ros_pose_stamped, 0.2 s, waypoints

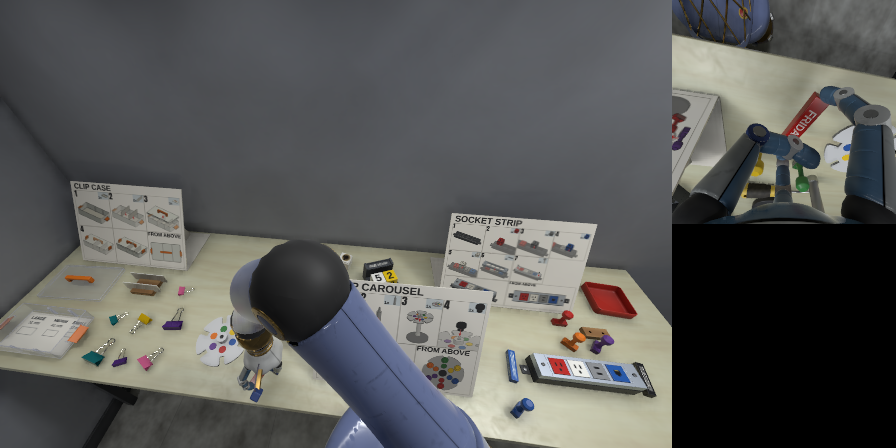R 252 356 66, -5 -1 -100, 34 94 -2, 75, tips 0 29 101, 48 25 148, -48 25 148. Base. Camera 23 161 821, 72 8 -69, 11 -99 0
pose: {position: {x: 0.2519, y: 0.3558, z: 0.0665}, orientation: {x: -0.173, y: -0.985, z: 0.008, w: 0.022}}
gripper: {position: 0.0752}
thumb: {thumb_x: 0.0000, thumb_y: 0.0287, thumb_z: 0.1014}
index: {index_x: 0.0479, index_y: 0.0251, index_z: 0.1476}
middle: {middle_x: -0.0479, middle_y: 0.0252, middle_z: 0.1476}
base: {forward: 0.0000, left: 0.0000, turn_left: 0.000}

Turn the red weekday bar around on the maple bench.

pose: {position: {x: 0.2558, y: 0.3615, z: 0.0662}, orientation: {x: -0.038, y: -0.999, z: 0.002, w: 0.005}}
gripper: {position: 0.0601}
thumb: {thumb_x: 0.0000, thumb_y: 0.0283, thumb_z: 0.1010}
index: {index_x: 0.0398, index_y: 0.0240, index_z: 0.1475}
middle: {middle_x: -0.0390, middle_y: 0.0240, middle_z: 0.1476}
base: {forward: 0.0001, left: 0.0002, turn_left: 0.000}
